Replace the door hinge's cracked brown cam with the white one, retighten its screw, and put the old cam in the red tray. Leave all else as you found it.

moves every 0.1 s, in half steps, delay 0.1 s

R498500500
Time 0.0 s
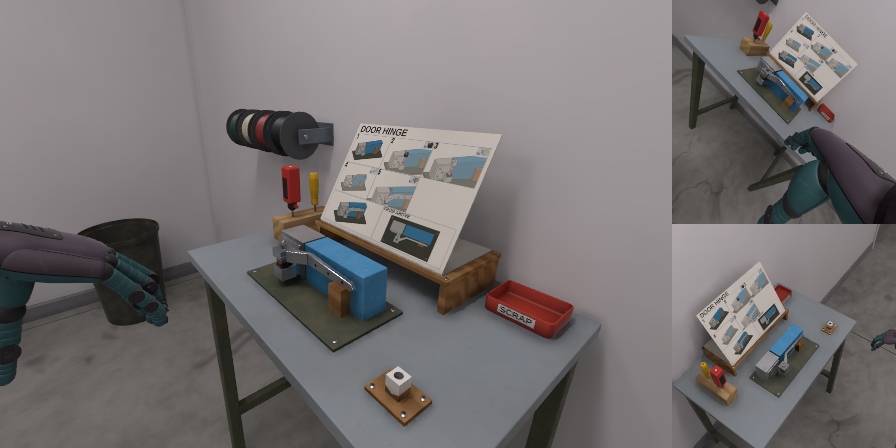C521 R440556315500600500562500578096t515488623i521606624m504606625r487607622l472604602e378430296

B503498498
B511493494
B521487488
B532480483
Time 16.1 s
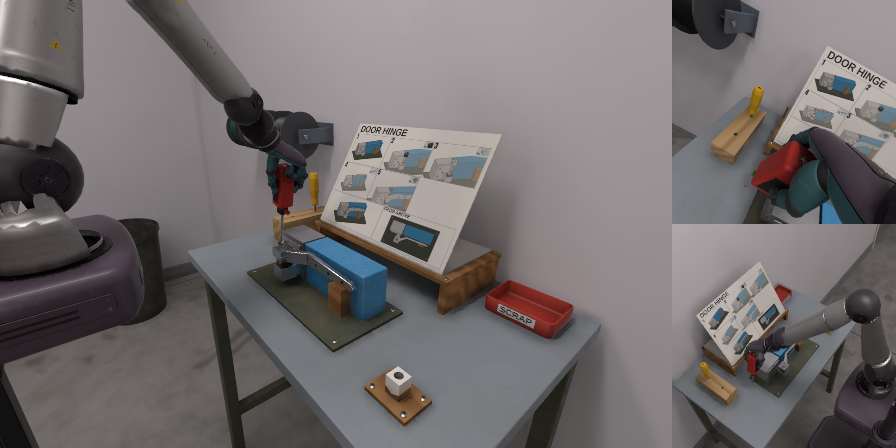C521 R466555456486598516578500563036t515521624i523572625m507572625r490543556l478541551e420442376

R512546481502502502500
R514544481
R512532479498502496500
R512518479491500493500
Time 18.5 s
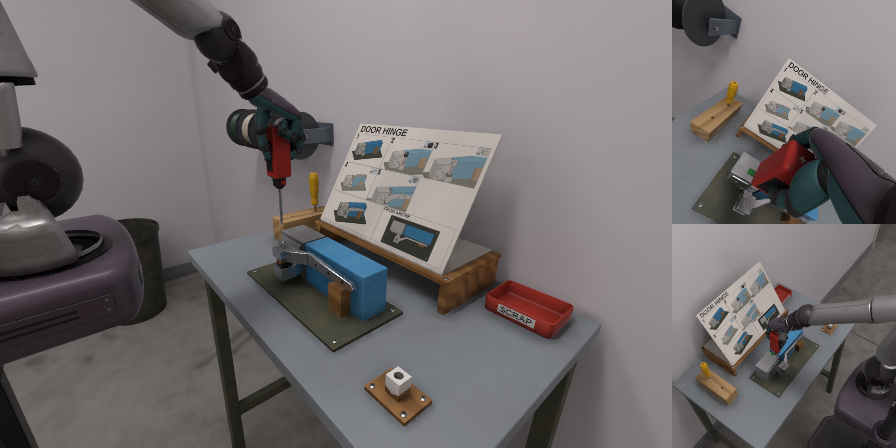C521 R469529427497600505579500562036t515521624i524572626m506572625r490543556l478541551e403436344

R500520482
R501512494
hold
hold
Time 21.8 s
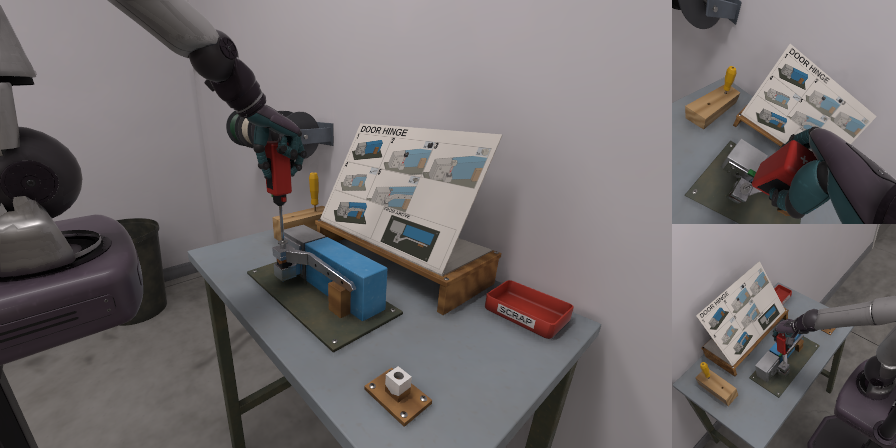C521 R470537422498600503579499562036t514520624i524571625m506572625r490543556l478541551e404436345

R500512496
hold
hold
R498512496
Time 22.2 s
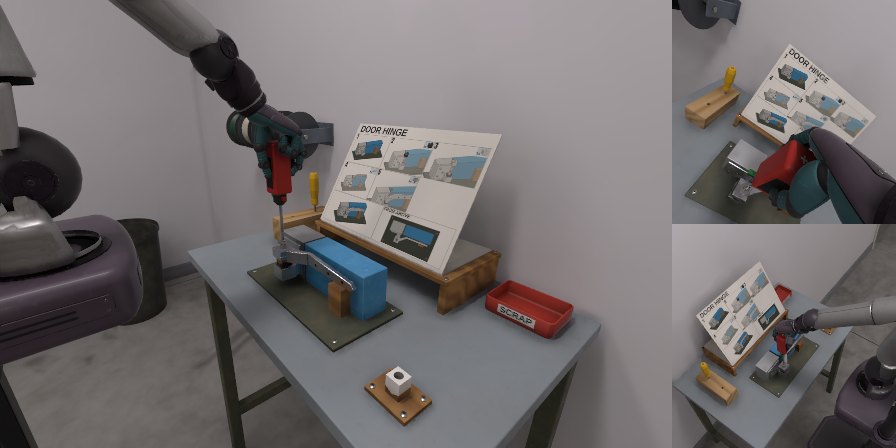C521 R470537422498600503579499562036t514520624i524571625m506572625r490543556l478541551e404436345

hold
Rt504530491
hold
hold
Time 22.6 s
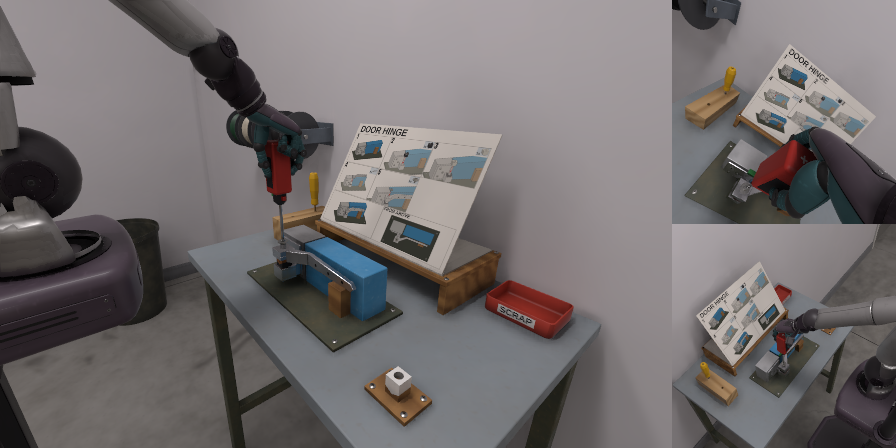C521 R470537422498600503579499562036t514520624i524571625m506572625r490543556l478541551e404436345

hold
hold
hold
R498512496
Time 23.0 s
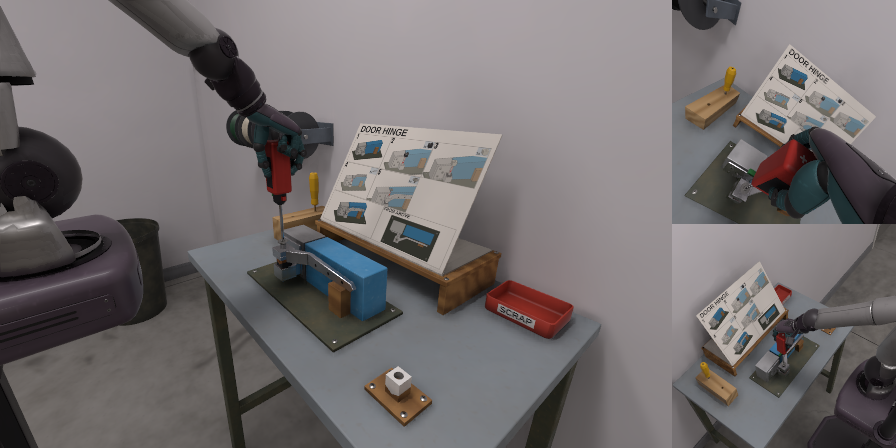C521 R470537422498600503579499562036t515521624i524571626m506572625r490543556l478541551e404436345

R498504496
R498494496
R500486496
R500480498
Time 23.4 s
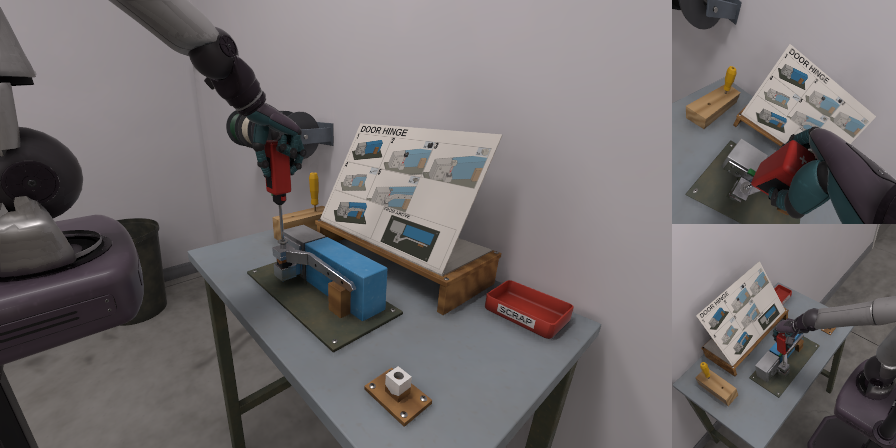C521 R470536422498600503579500562036t515520624i524571626m506572625r490543556l478541551e404436344

R500480498
hold
R500492498
hold
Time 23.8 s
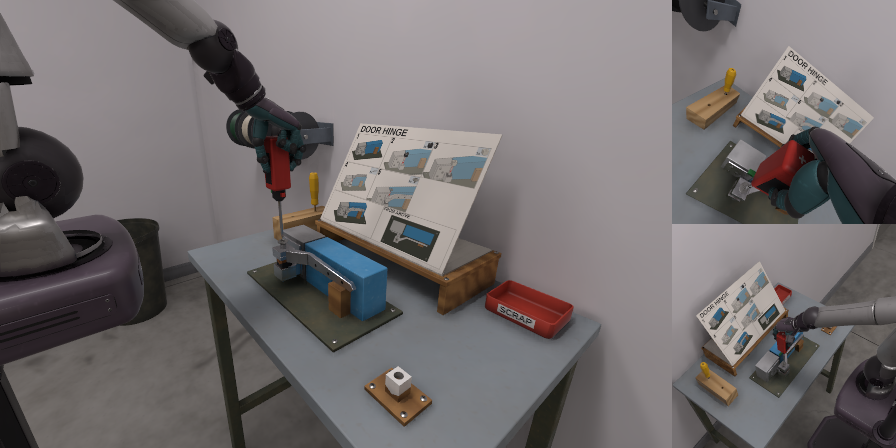C521 R470534422498600503579500562036t515520624i524571626m506572625r490543556l478541551e403436343

hold
hold
R505486493
R517476486
R539476468498500498500
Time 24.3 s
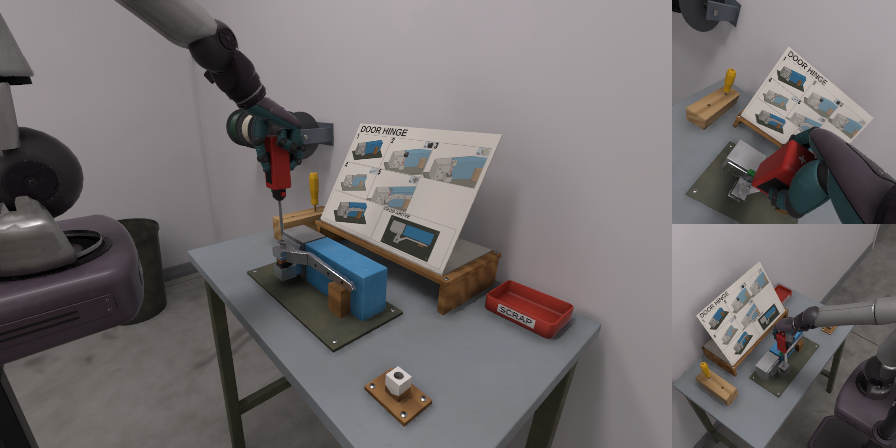C521 R470533422498600503579500562036t515520624i524571626m506572625r490543556l478541551e403436343

R562484452494500497500
R587494436491500493500
R602496427491500493500t504531491i498485496m499485495
R609498420491500491500
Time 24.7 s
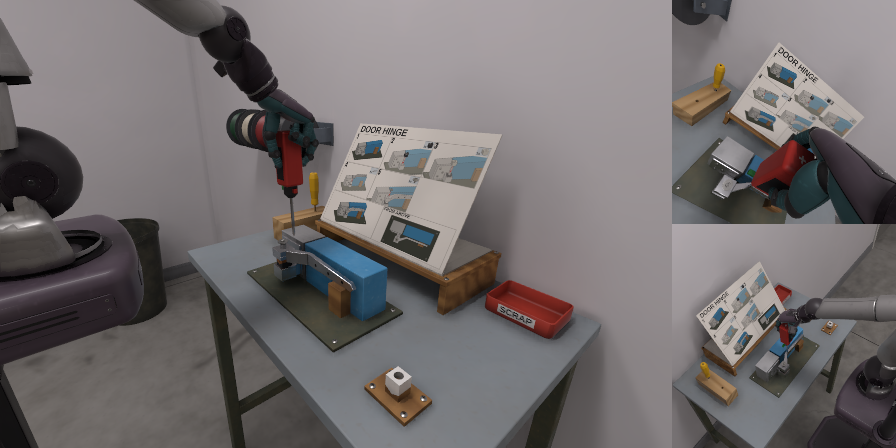C521 R479531415499600500579501562036t515520624i524571626m506572625r490543556l478541551e403436343

R611498416491500491500
R613496416491500491500
R613496416491500491500
R613496416489500491500
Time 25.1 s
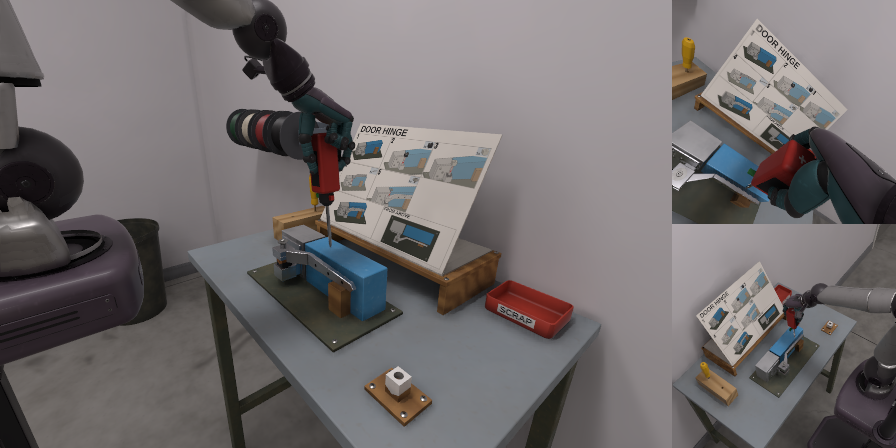C521 R498531402504600495579500562036t516520624i524572626m506571625r490543556l478541551e408436349

R611500418489500491500
R603514422491498493500
R592534431491498493500
R564568452
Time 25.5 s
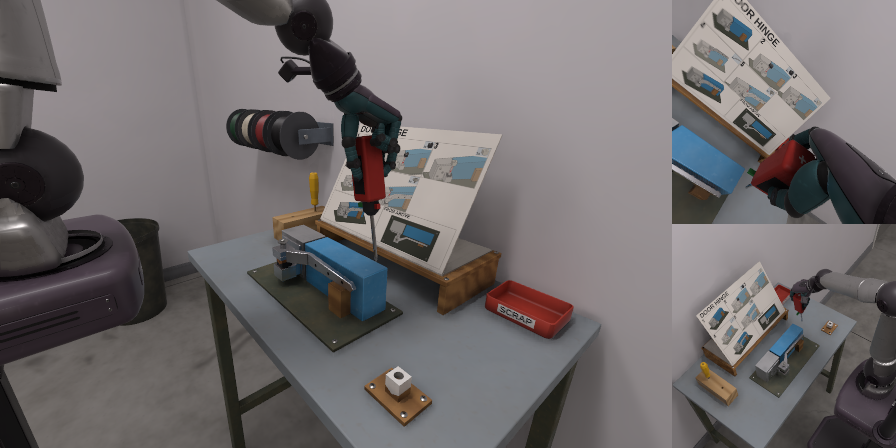C521 R517531389508599489579500562036t516520624i524572626m506571625r490543556l478541551e418437355

R534596473
R509608489
R498604498500502498500
R491592507
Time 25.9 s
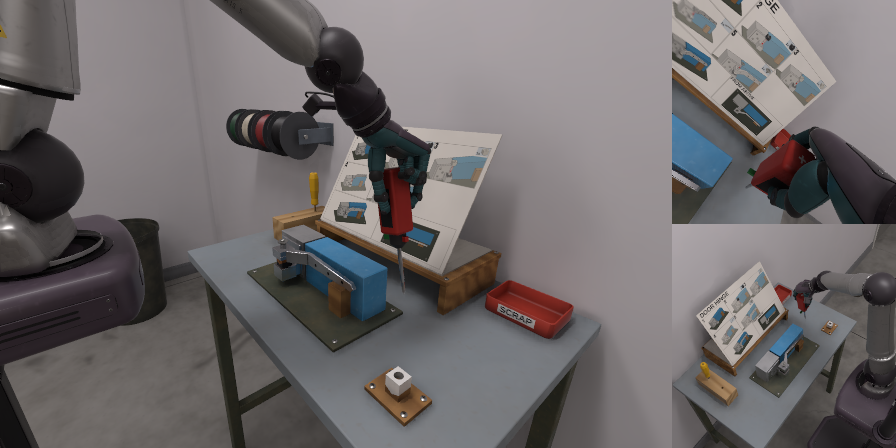C521 R525545383510599487578500562036t516520624i524572626m506571625r490543556l478541551e431440358

R487580511t502530491
R485562513504500502500
R487544511507500505500
R489526509511500509500
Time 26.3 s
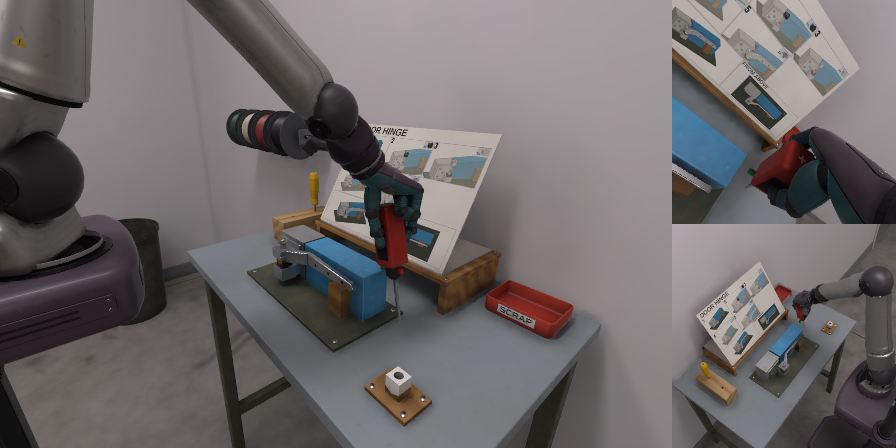C521 R524560384511599487579500562036t516520624i524572626m506571625r490543556l478541551e441443354

R491514509513500511500
R491508507515500511500
R491506507515500511500
R491506509515498511500
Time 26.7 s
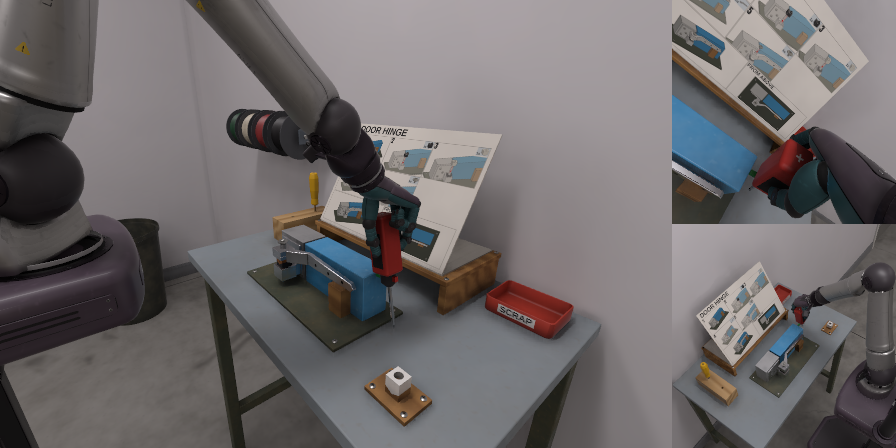C521 R523563386505600493579500562036t515520624i524572626m506571625r490543556l478541551e446445350

R491504509515500511500
R493502507511500509500
hold
hold
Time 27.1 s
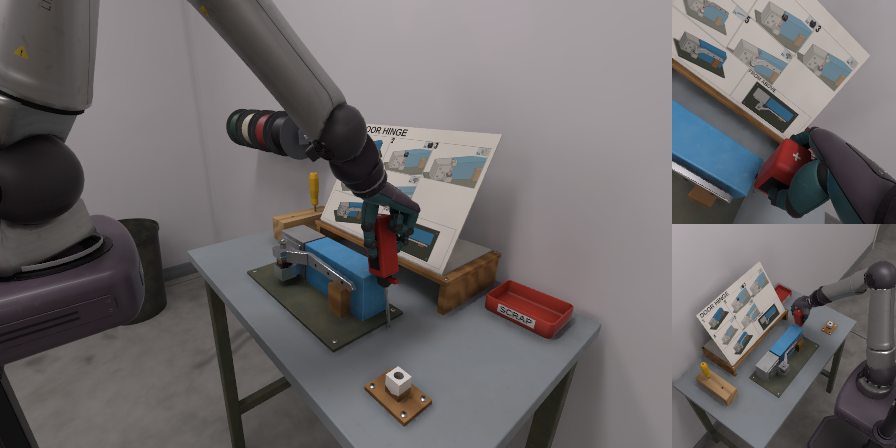C521 R521565388500600501579500562036t515520624i523571626m506571625r490543556l478541551e448446346

hold
hold
R500494496495500494500
R503490492489500489500
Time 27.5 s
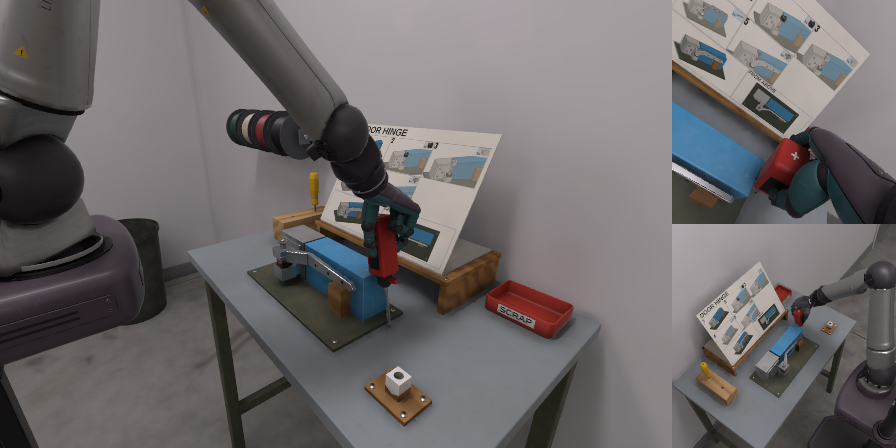C521 R521565388499600502579500562036t515520624i523571626m506571625r490543556l478541551e448446346

R507484487480500484500
R509478485476500482500
R509462485480500484500
R507442487487500489500t501530491
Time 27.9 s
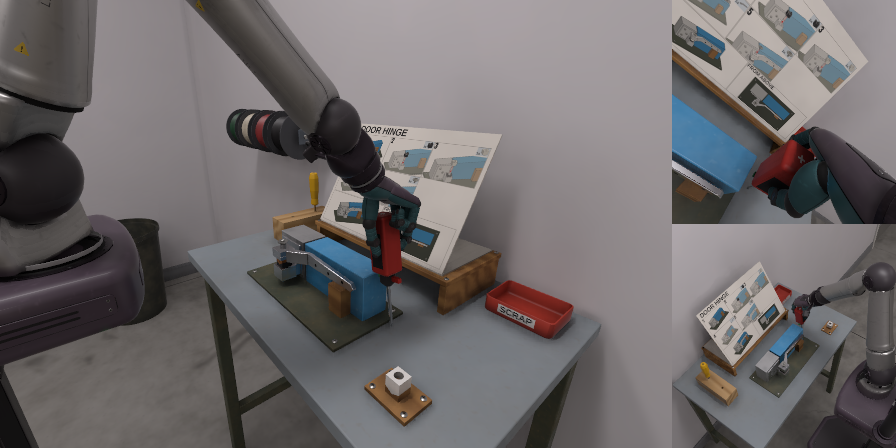C521 R523563385507599491578500562036t515520624i524572626m506571625r490543556l478541551e446445349

R505412490493500495500
R503386492
R500370498
R493368507
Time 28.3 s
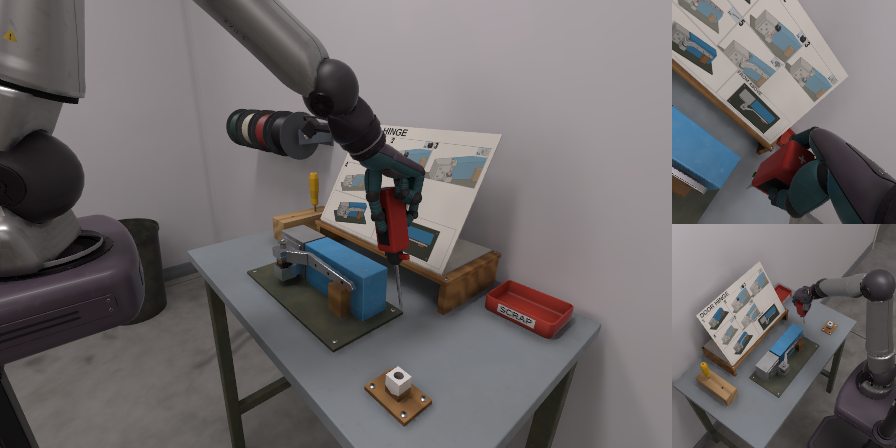C521 R524548384511599487578499562036t515520624i524571626m506571625r490543556l478541551e435441357

R475394532502500502500
R456424564502500504500
R438458592504500504500
R428480609504500504500
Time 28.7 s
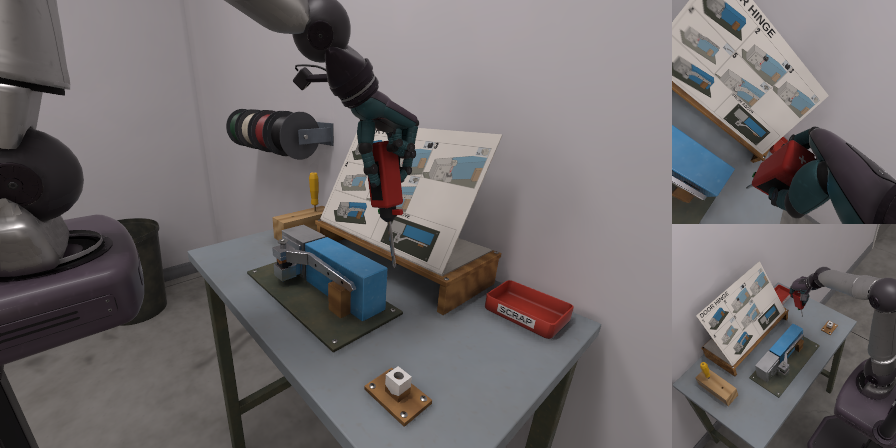C521 R520532391510599488578500562036t514520624i524571626m506572625r490543556l478541551e422438357

R422492615507500505500
R420496618507500505500
R420498618507502505500
R420498616507502505500
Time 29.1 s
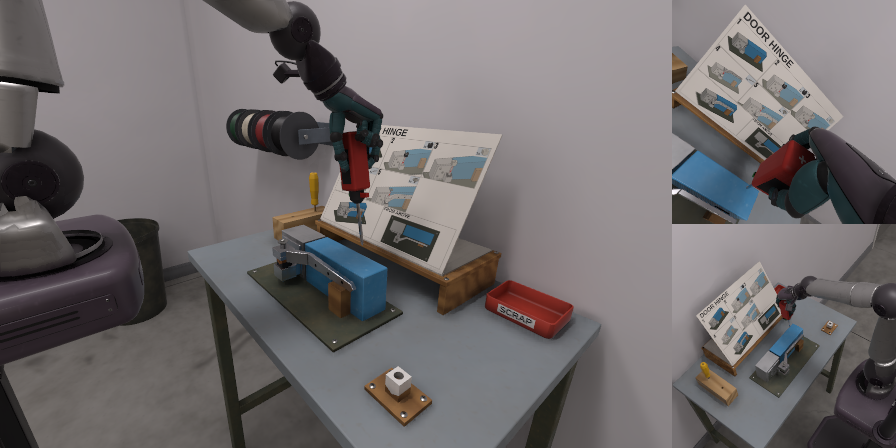C521 R507531410507599491578500562036t514520624i524571626m506572625r490543556l478541551e416437358

R420498616509500505500
R420498618509500505500
R420498618507500505500
R420498618507500505500
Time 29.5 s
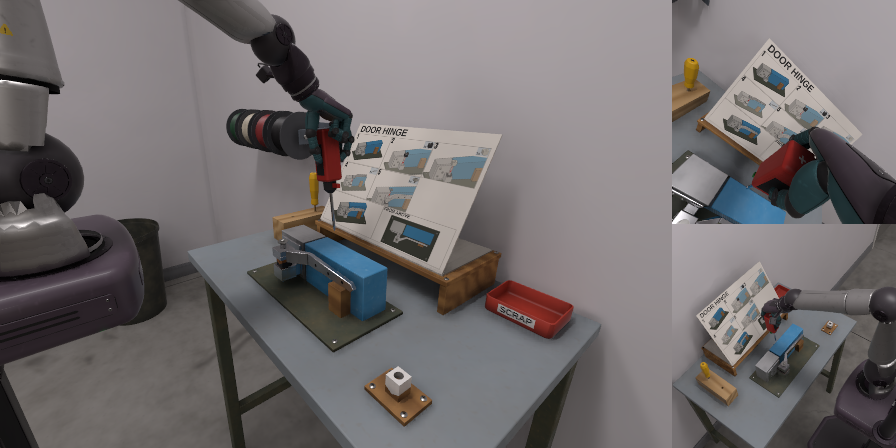C521 R494531430505600495578500562036t514520624i524571626m506572625r490543556l478541551e413437361

R420496616507500505500
R420496616509500505500
R420496616
R422498615507500505500
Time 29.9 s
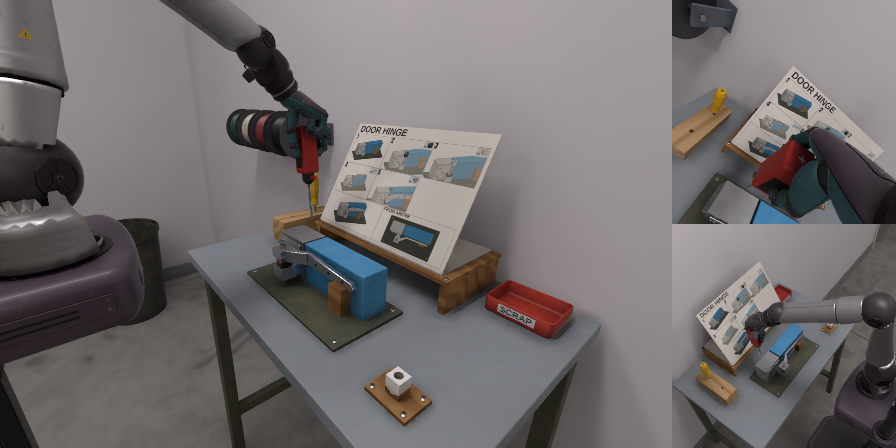C521 R481531450502600498578500562036t514520624i524571626m506572625r490543556l478541551e412438368

R422498615507500505500
R422498615509500505500
R424498611e474526569
R431500609506500503500
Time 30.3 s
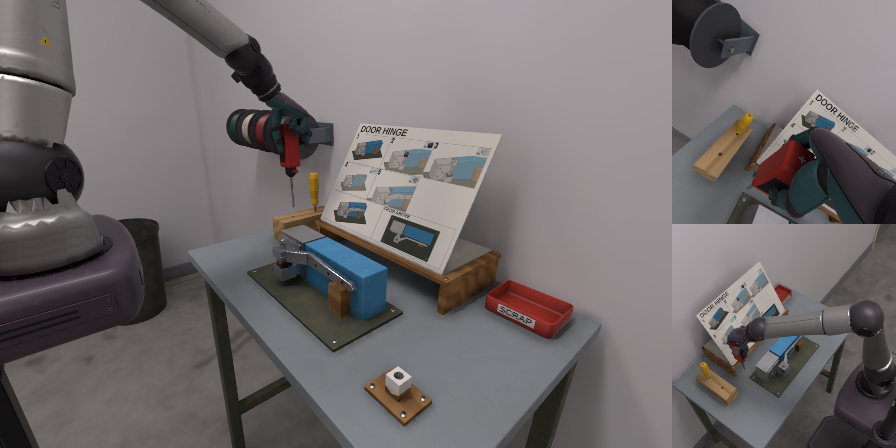C521 R468531470499600501579500562036t514520624i524571626m506572625r490543556l478541551e409441378

R455510602506500503500
R485522596
R513534579
R530542562
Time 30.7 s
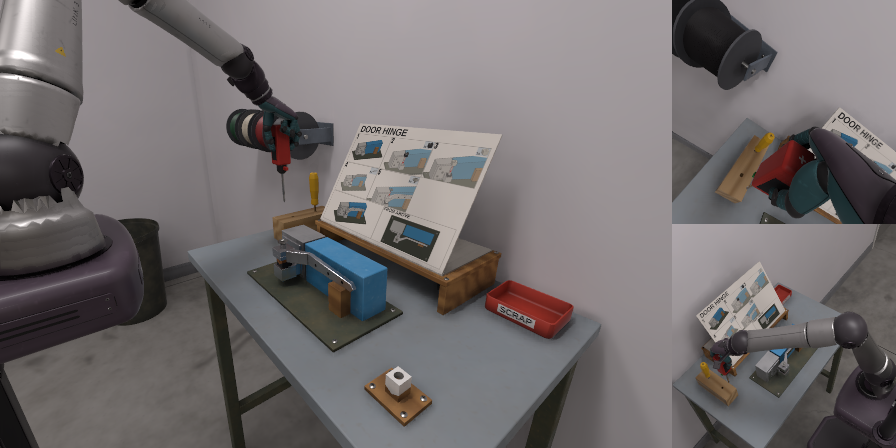C521 R460534488497600504579500562036t514520624i524571626m506572625r490543556l478541551e407447391

R528546538t503530491
R518546518
R506532503
hold
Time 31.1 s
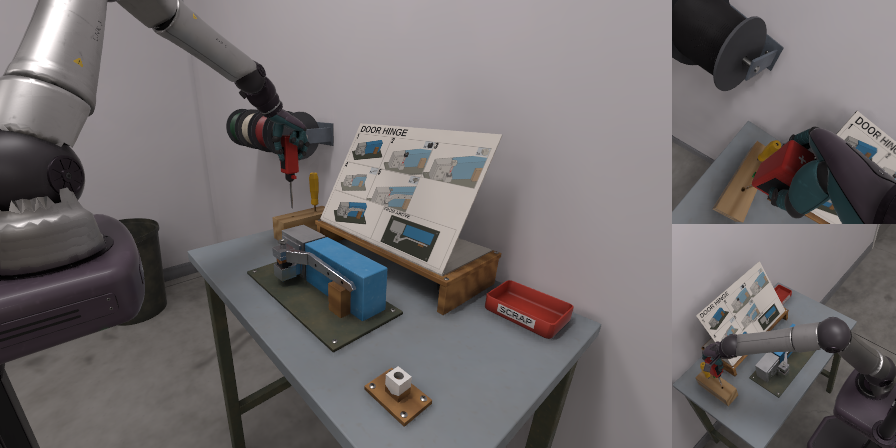C521 R465542495497600504579500562036t514520624i524571626m506572625r490543556l478541551e410453400

R500502496
hold
hold
R502508498500502502500
R502520498
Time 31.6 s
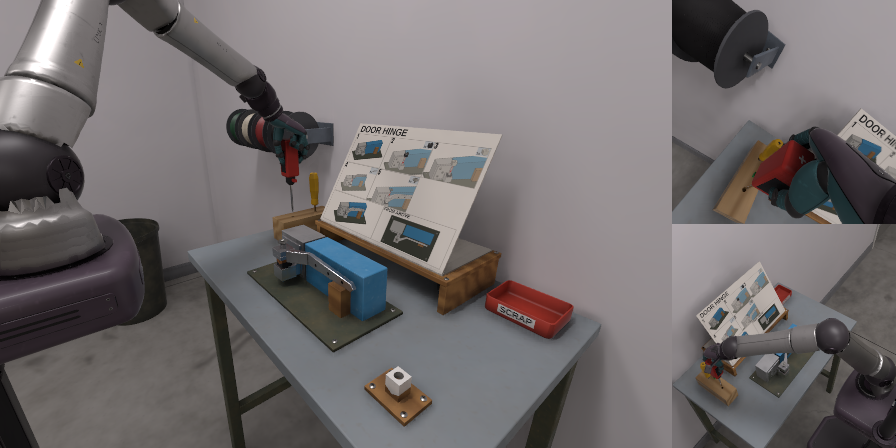C521 R465544495497600504579500562036t514520624i524571626m506572625r490543556l478541551e410454401

R502530498
R502534496
R500538496
R500544496
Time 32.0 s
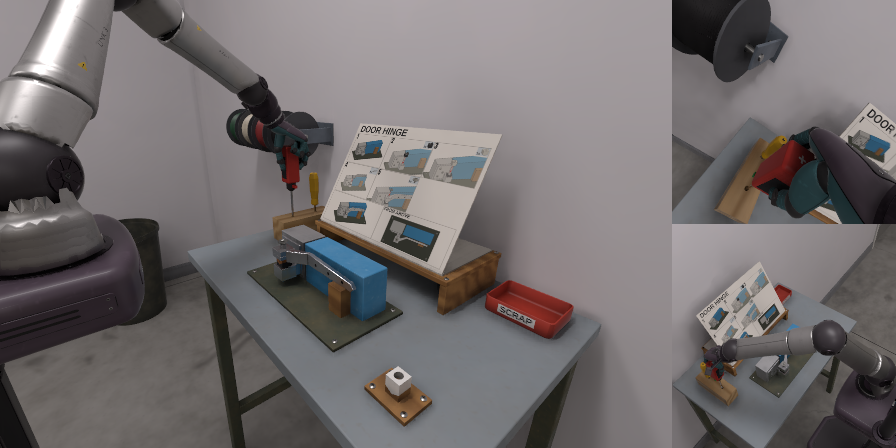C521 R465549495496600504579500561036t514520624i524571626m506572625r490543556l478541551e410456403

R500556496
R500562496
R500556496
R500542496
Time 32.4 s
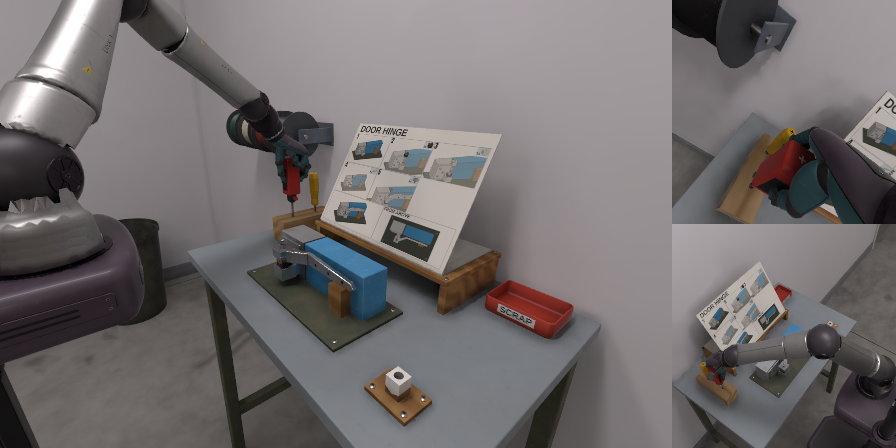C521 R465559495496600504579501561036t514520624i524571626m506572625r490543556l478541551e410459407

R500524496
hold
hold
hold
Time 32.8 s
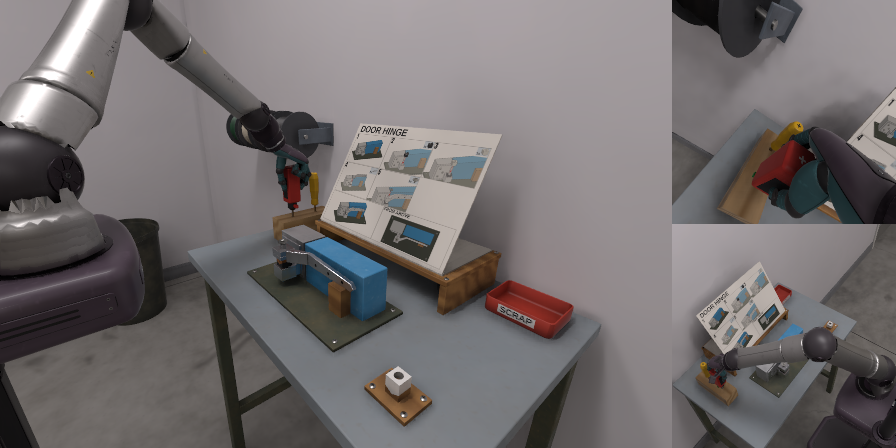C521 R465563495496600504579500561036t514520624i524571626m506572625r490543556l478541551e410462410

R500498498t503523494i499488497m500489497
Rt501508499i500496499m500496499
Rt500499500i500501500m500501500
Rt500497500i500503500m500503500
Rt500496500i500505500m500505500
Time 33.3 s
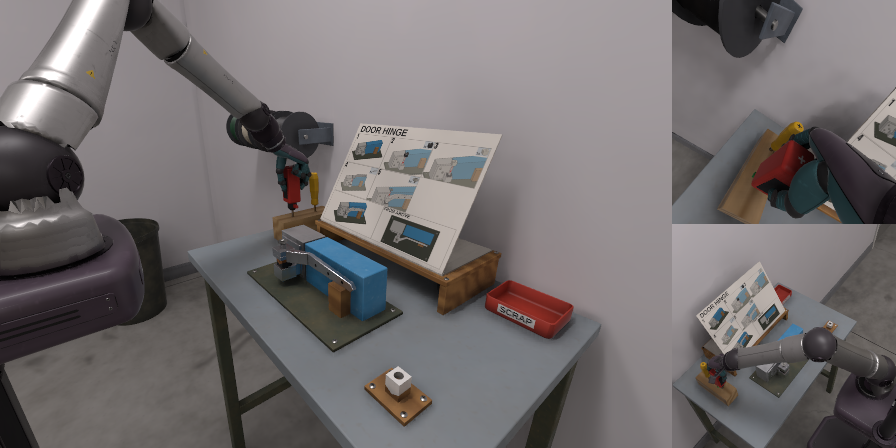C521 R465563495496600504579500561039t515518624i524573626m506573626r490543556l478541551e410462410

Rt500489500i500512500m500512500r500498504l500500503
Rt500492500i500509500m500509500r500499504l500499503
Rt500496500r500498507l501498506
Rl500499503
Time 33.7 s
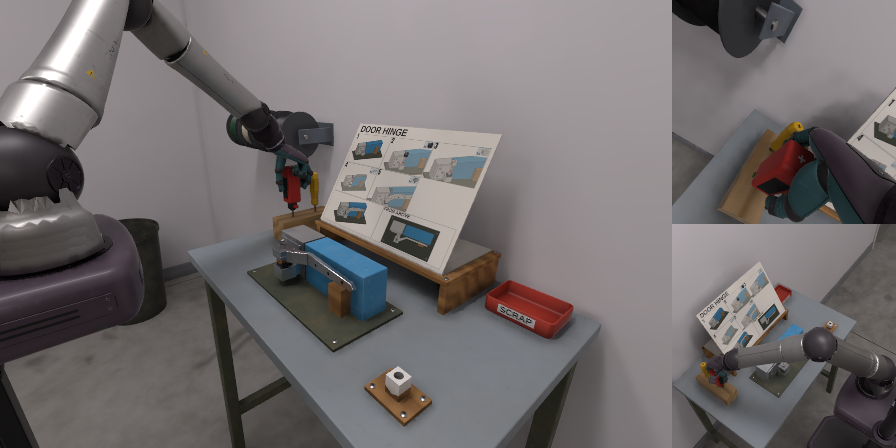C521 R465563495496600504579500561059t515509624i524583626m506584626r490542559l478541554e410462410

Rr500500503l500500503
R500494496r500500502l500500502
R500474496r500500502
R500448496
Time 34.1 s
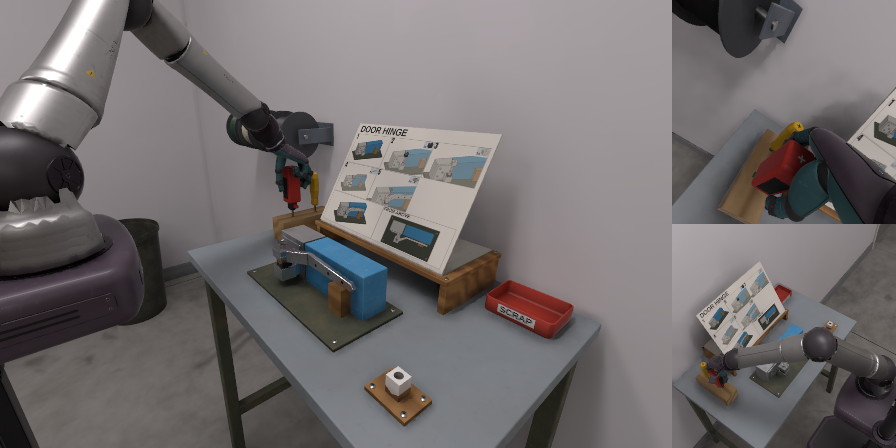C521 R465563495496600504579500561059t515510624i524584626m506584626r490541564l478540558e410462410

R500416498r500500501l501500501
R500398496r500500501
R500400498
R500418496
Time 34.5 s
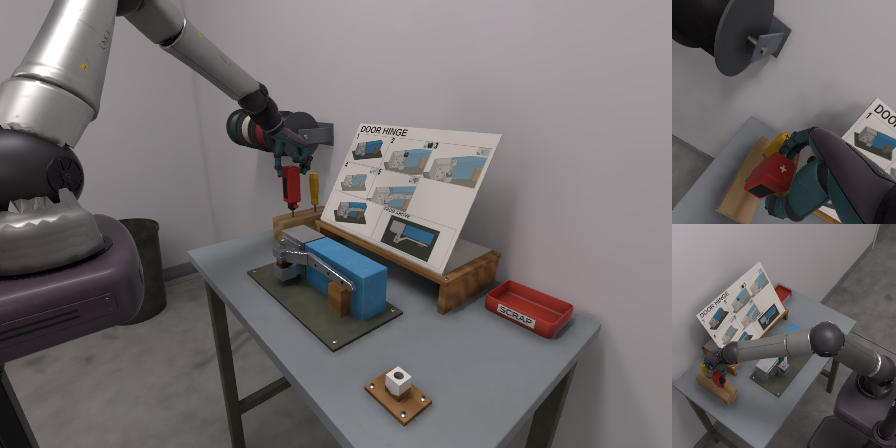C521 R465550495496600504579500561059t515510624i524584626m506584626r490541566l479540559e410457405

R500450496
hold
hold
hold
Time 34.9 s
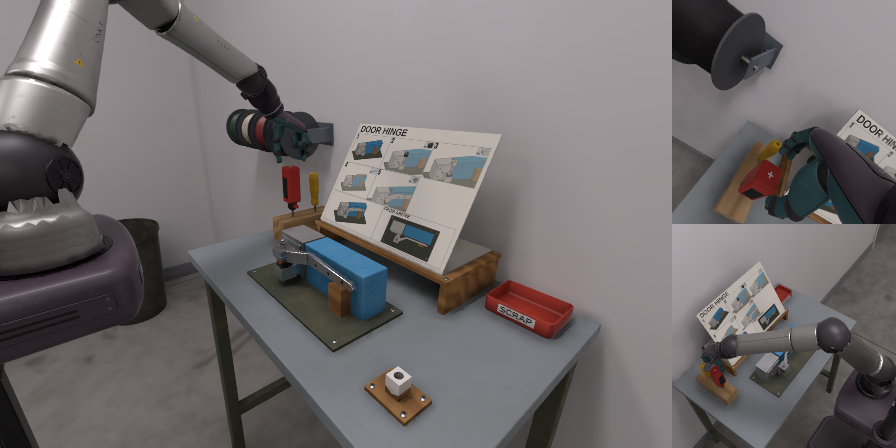C521 R465542495496600504579500561059t515510624i524584626m506584626r490541566l479540559e410454401

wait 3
Rt500498500i499503500m500495498
Rt500491501i496510501m499481489
Rt500484500i494516500m499463468
Rt500482498i494514498m500468460
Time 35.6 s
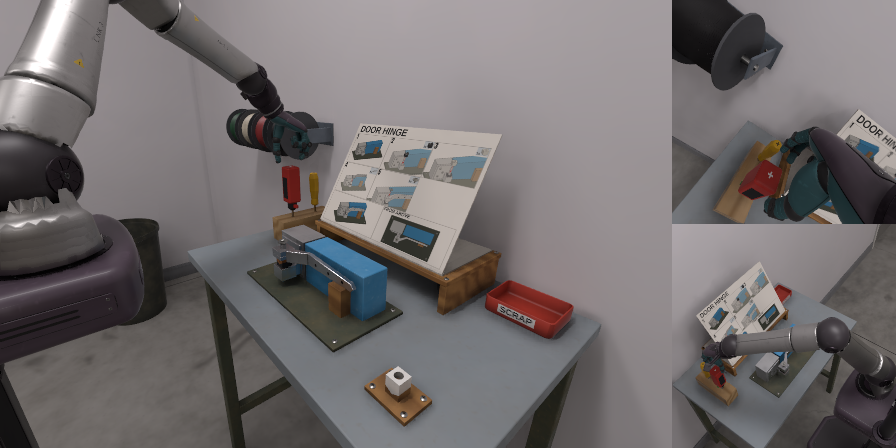C521 R465542495496600504579500561061t515504625i521592627m505569618r490541566l479540559e410454401

Rt501487498i495511497m501483464
Ri497505498
Rm501499492
hold
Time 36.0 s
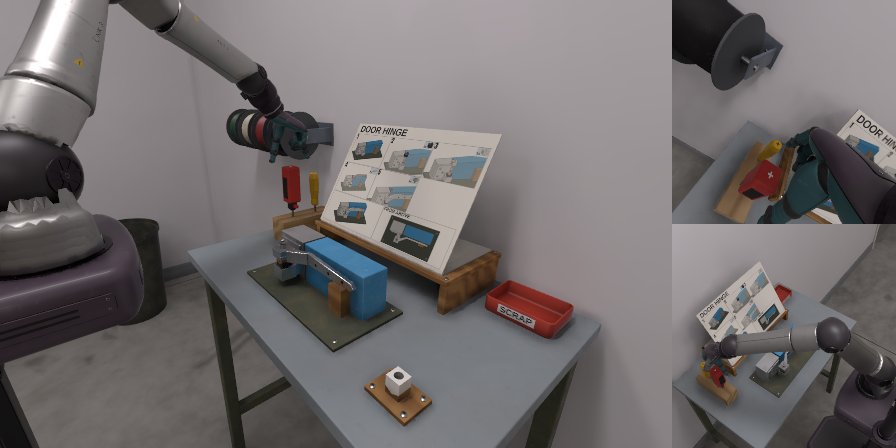C521 R465542495496600504579500561071t515488623i515605624m506544576r490541566l479540559e410454401

R500496496t500505501i500494501m500500499
R499498486500508500500t500515501i500489502
R499498472498516500500t500515499i500486500
R498500454498528502500t500512495i500487493
R497500442496536502500t500510490i500488488
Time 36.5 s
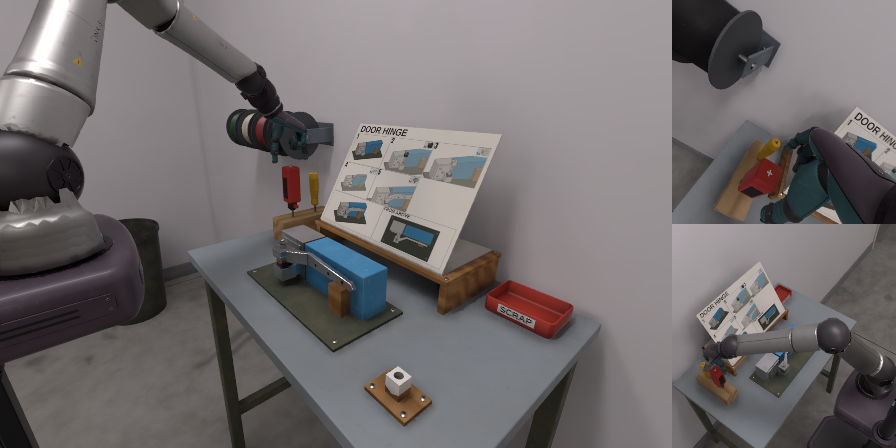C521 R465542493496600504581501558053t516501624i515594625m506544575r490541566l479540559e409454401

R498502432496542500500t500511485i501489484
R498504428496544500500t501512487i501490489
R499506426496546500500t501511492i501491494
R501508424494546501500t500503499i500499501m500500499r500500499
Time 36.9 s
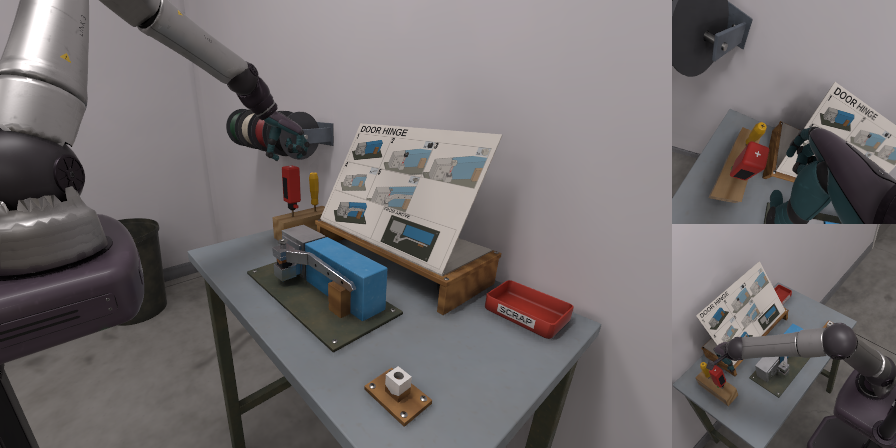C521 R465543484496600503592502539029t516516609i516577609m506544575r490541566l479540559e402452399

R501512424494546501500t500504499i500497500r500499500
R501516424496546500500t500504499i501495498m500500499r500500499
R501520424496546500500t500502499i500497499m500500501r500500501
R503522423498546498500t500502499i501495498m500500499r500500499
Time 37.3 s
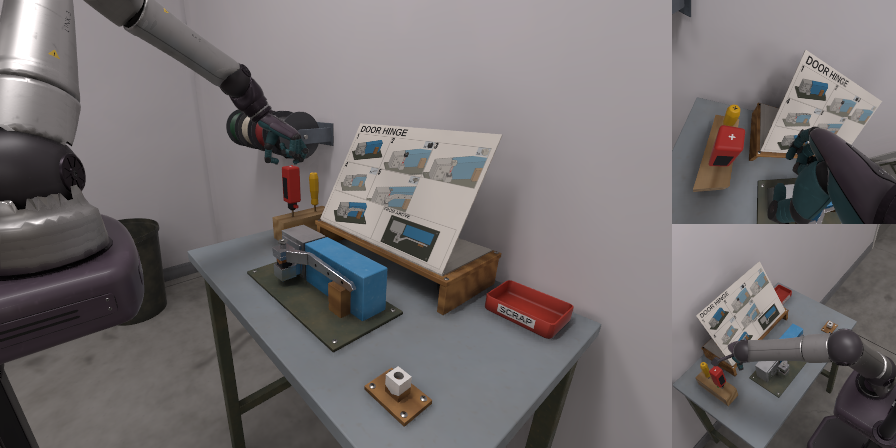C521 R465545471496600502599503513020t517522607i517571608m506544574r490540566l479540559e396452397

R505524421498546498500t500499500i500501501m500500501r500500501
R505526421498546498500
R505528421498546500500m500500501
R505530421498546500500
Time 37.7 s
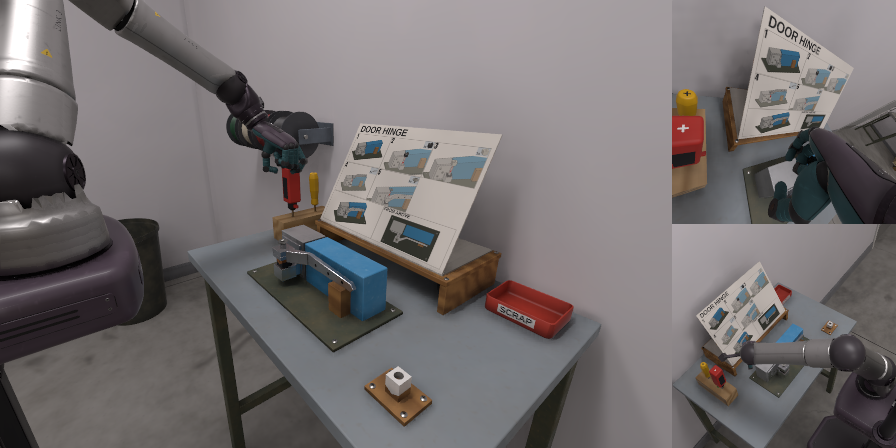C521 R466549459497600502599503486019t517523606i517570608m506544575r490540566l479540559e392453397

R505530421498546498500
R505530419498544498500
R507528419498546498500
R507528419498546500500
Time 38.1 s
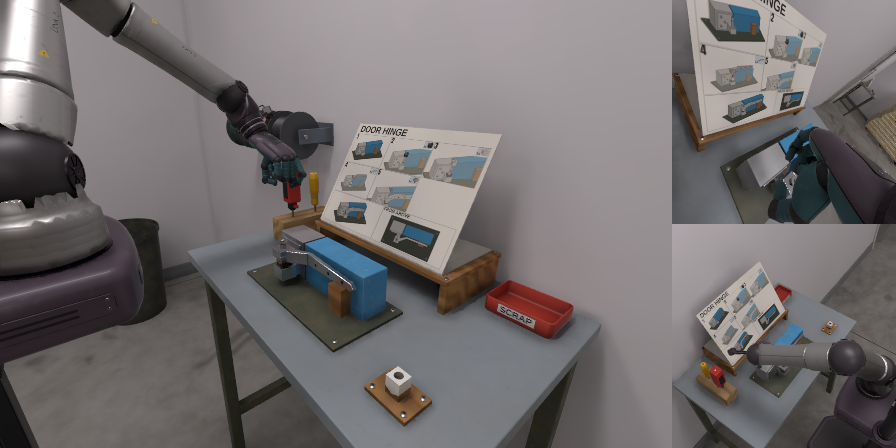C521 R467554446498600501592502461019t517523606i517571608m506544575r490540566l479540559e390454399

R507530421498546498500
R505530421498546498500
R505528425498544498500
R504528429500540500500
